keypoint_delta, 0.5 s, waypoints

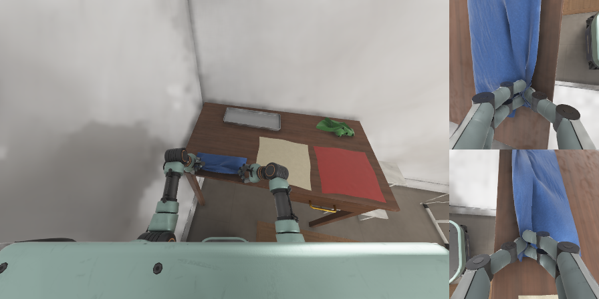R 89 728 353, -50 78 36, 18 -32 93, 0, tips 0 -6 144, 12 6 146, -12 6 146. L -147 731 396, 20 93 31, -18 35 -92, 0, tips 0 8 147, 12 -5 148, -12 -6 147. Base. Head 0 55. Camera 1558, 0 82 57, 100 0 0

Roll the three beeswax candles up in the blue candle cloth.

R500509495498497506498496506t500504498i500497499m500497499 L500510494501497507501496506t500489496i500510496m500507498 B500500500 E500500
